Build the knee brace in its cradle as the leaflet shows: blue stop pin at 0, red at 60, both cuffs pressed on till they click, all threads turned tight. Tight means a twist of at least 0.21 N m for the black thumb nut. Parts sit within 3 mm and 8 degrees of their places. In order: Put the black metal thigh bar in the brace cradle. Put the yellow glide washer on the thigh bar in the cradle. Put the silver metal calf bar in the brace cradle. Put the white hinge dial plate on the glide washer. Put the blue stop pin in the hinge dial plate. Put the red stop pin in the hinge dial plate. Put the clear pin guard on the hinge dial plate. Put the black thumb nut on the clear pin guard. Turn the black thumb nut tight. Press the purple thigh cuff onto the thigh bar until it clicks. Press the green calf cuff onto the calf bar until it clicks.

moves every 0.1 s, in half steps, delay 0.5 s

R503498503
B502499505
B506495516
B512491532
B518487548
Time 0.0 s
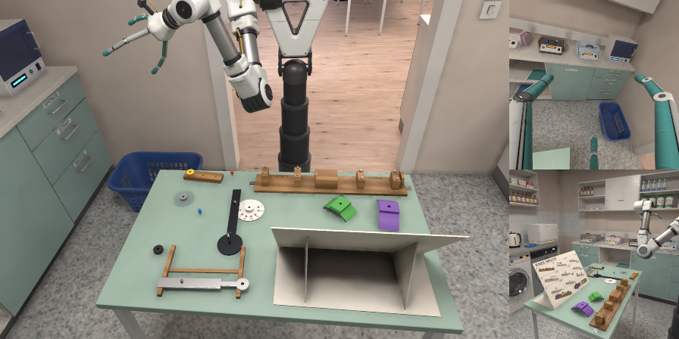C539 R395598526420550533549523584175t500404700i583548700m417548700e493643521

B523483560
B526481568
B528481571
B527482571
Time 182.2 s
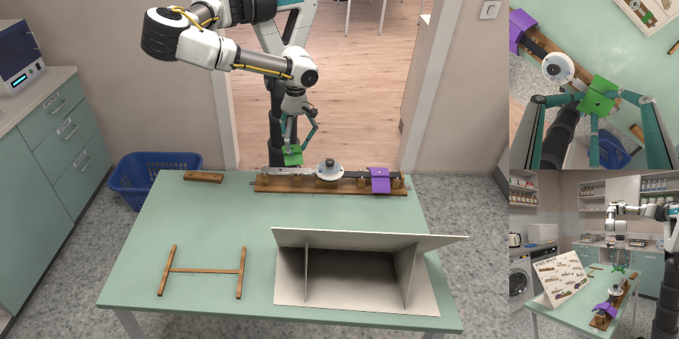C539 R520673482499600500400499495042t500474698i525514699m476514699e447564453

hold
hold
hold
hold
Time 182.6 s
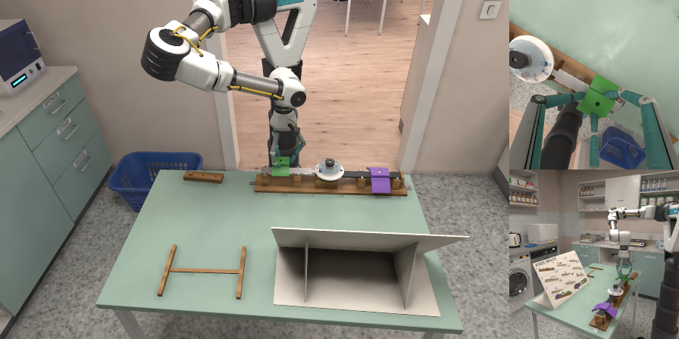C539 R513690488497600501400497509042t500474698i525514699m476514699e445575452

hold
hold
Rt500517496m529487490
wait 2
R501504503498500499500
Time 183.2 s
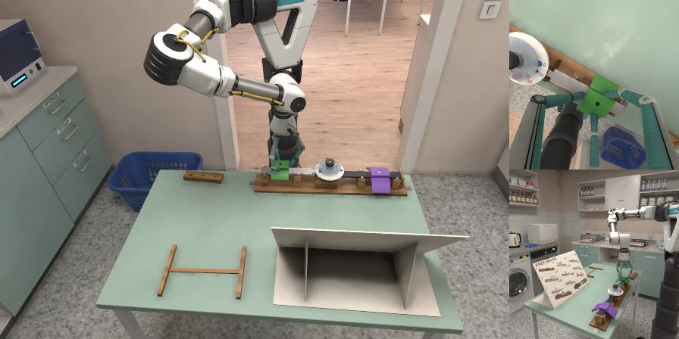C539 R512693488497600501401497510042t500474698i525514699m476514699e446578452

R502510501
R501514503
R501516503
R501516503i471488491
R502516501
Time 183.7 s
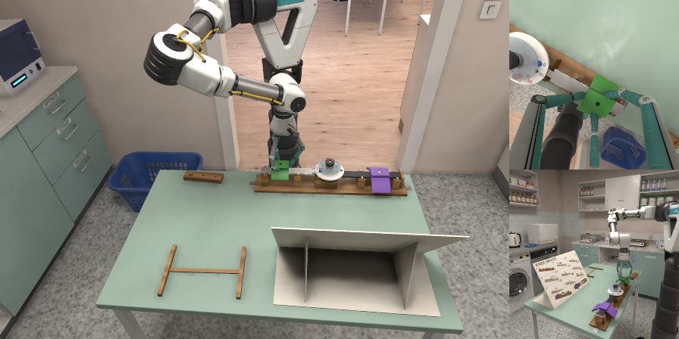C539 R512693488497600501401497510042t500475698i525514699m476515699e446578452

hold
hold
hold
hold
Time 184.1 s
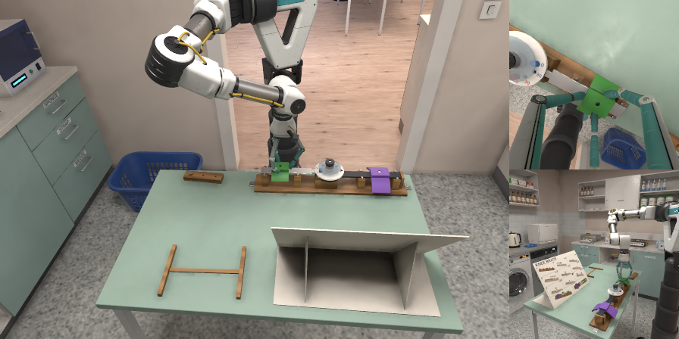C539 R513696488498600500401498510042t500474698i525514699m476515699e446579452

hold
Rt500516496m529488490
hold
hold
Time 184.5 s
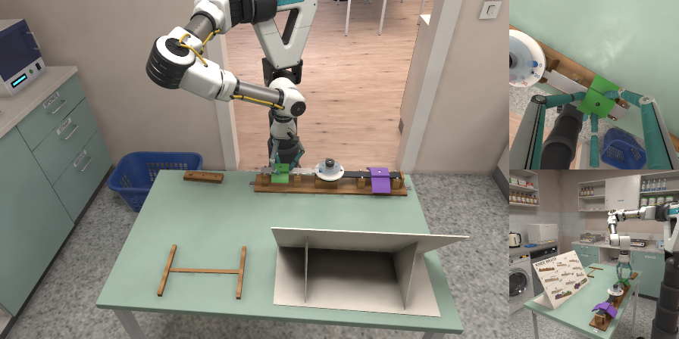C539 R513697488498600500401498510042t500475698i525515699m476515699e446580452

R501510503
R501516503497500501500
R501522503
R501528503t500518494i474484491m526484491
R499530502
R497530501
R497530501
R497528501
R497520501
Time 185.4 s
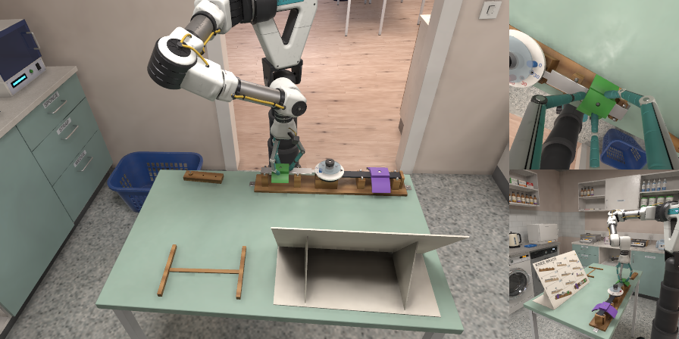C539 R513697488497600499401497510042t500475698i525516699m476516698e447581452

R497512501
R497502501
R499496502
R499492502
R499490502
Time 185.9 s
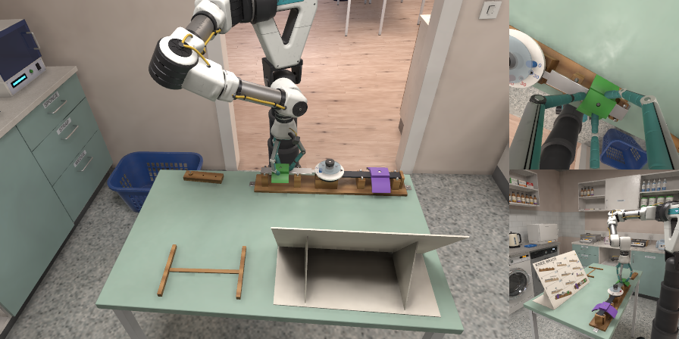C539 R513698488497600499401497511042t500476697i525516698m476516697e448581452

hold
R501492503i475486492
hold
R501494503
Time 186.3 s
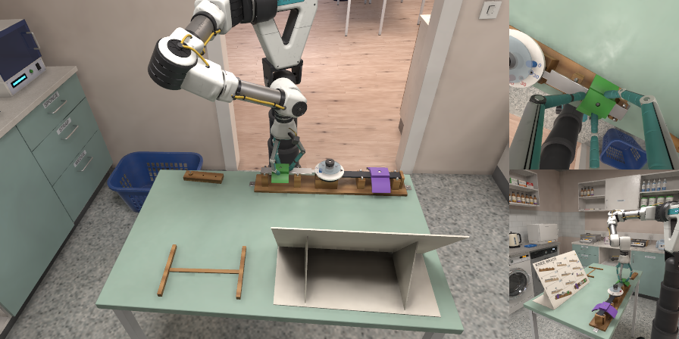C539 R513697488497600500401497510042t500475697i525515698m476515698e447581452

hold
hold
hold
R501500503
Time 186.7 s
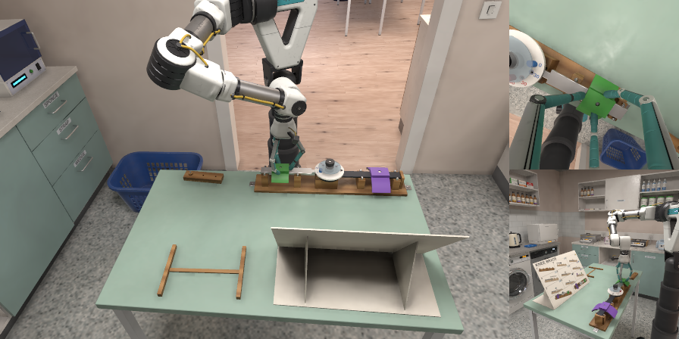C539 R513697488497600500401497510042t500474698i525514699m476514698e447581452

R501504503
hold
R501502503t500514496i481490494m520489494
R501500503t500505499i493496499m507496499
Rt500499500i501500500m499500500
Rt500499500i501500500m499500500
Rt500498500i501501500m499501500
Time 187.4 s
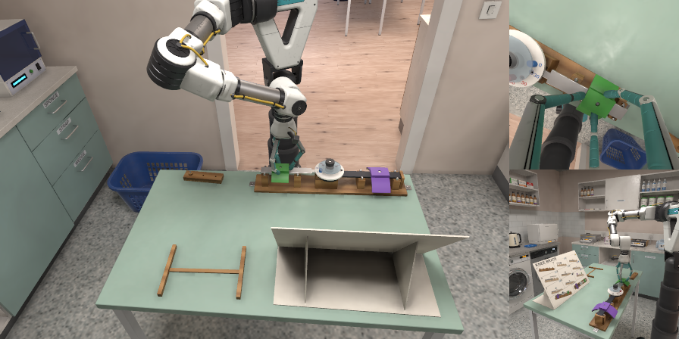C539 R513697488497600499401497510042t500475698i525514699m476514698e447581452

Rt500498500i501501500m499501500
Rt500494500i504503500m496503500
Rt500494501i504503500m495503500
Rt500493501
Rt500494502
Rt500494502
Rt500494502m500500501
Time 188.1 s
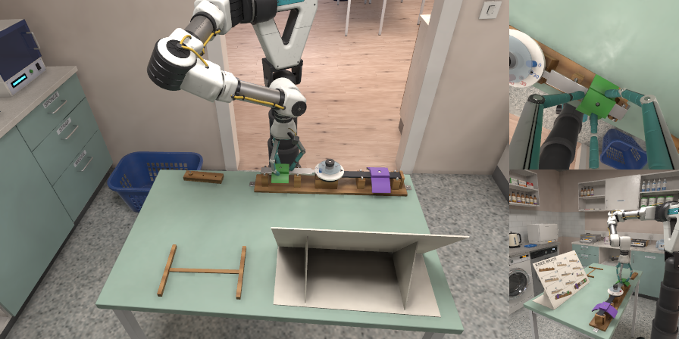C539 R513697488497600499401497510048t500471698i528515699m473515699e447581452

hold
hold
R502498501e498492499
R502492501
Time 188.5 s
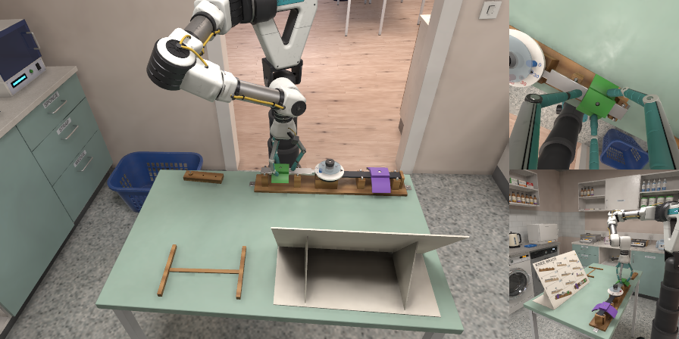C539 R512697488497600499401497510058t500466698i531518699m469518699e447581452

R505472498496500498500
R509448493493500495500t500499500
R519426480484500487500t500503499
R530416465473500480500
R539414453464500472500e467452512
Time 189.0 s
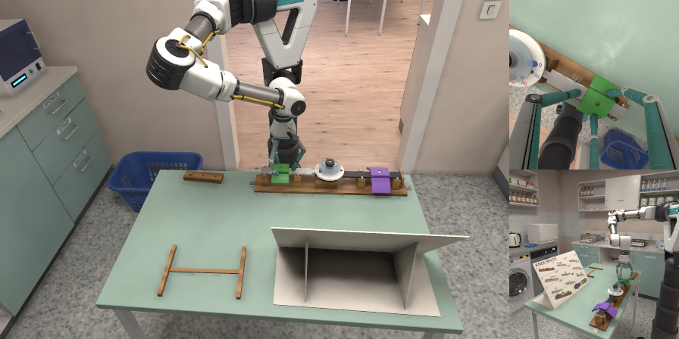C539 R512697488498600499401498510060t500463700i531518699m469518700e446581452

R544418445455500466500t500501500e465458512
R546420441452500463500
R549426438451498462500
R551430434452498463500
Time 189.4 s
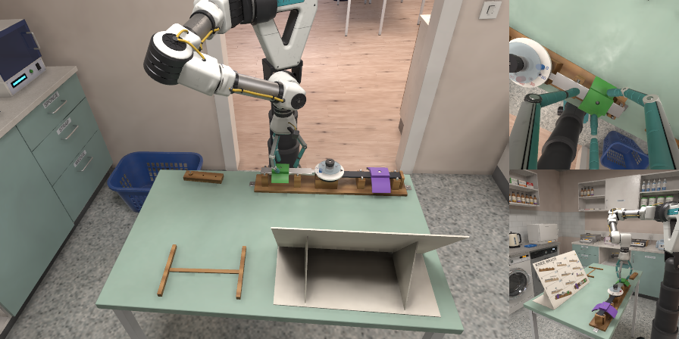C539 R514691486500600496401501510061t500461700i531518699m469518700e445577452

R553440433457500467500
R549464440464500472500e490508502
R542488450473500480500e498516499
R527500470484500487500
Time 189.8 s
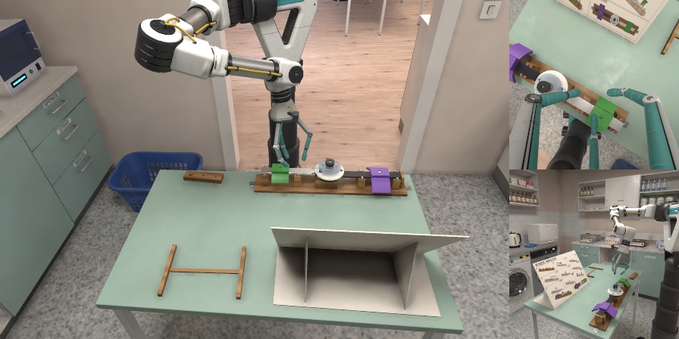C539 R521678476516595475402519508060t500463700i531518699m469518700e441570454

R515502485
hold
R502498501498500499500
hold
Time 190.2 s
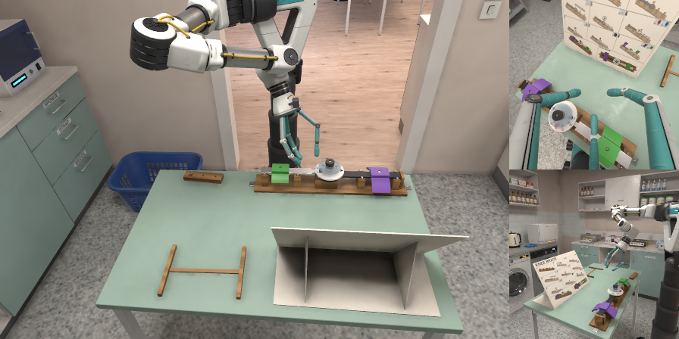C539 R529668465531584456407536502059t500463700i531518699m469518700e438570455

hold
hold
hold
hold
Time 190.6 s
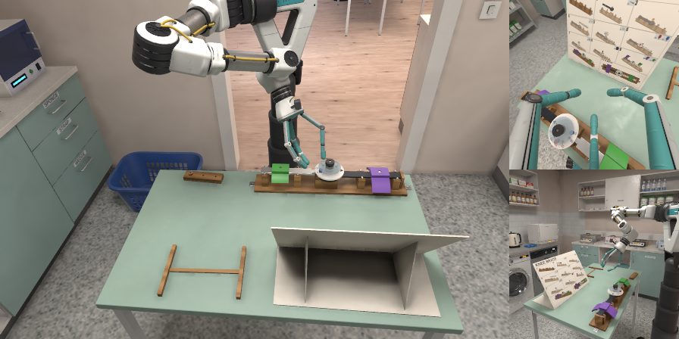C539 R533667459537577448409542498059t500463700i531518699m469518700e439572455

hold
hold
hold
hold
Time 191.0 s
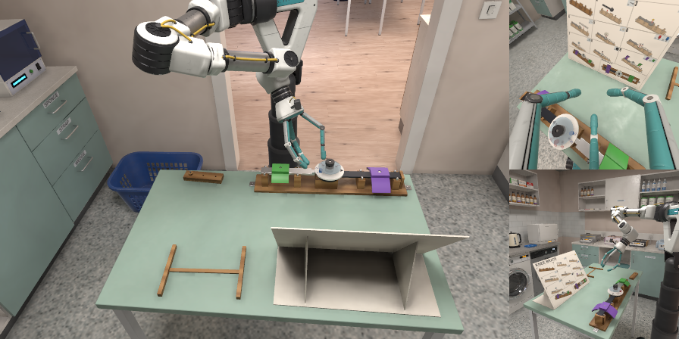C539 R533667459537577448409542498059t500463700i531518699m469518700e439572455

hold
hold
hold
hold
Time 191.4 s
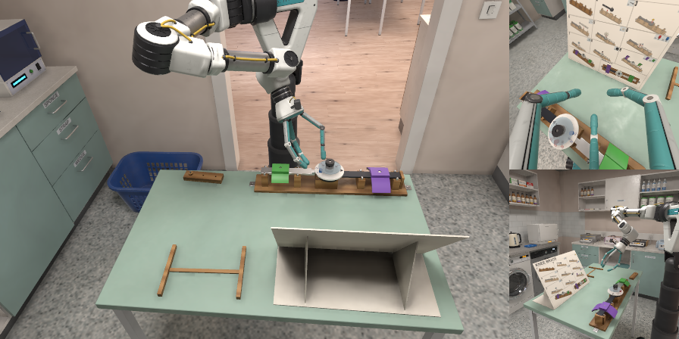C539 R533667459537577448409542498059t500463700i531518699m469518700e439572455

done
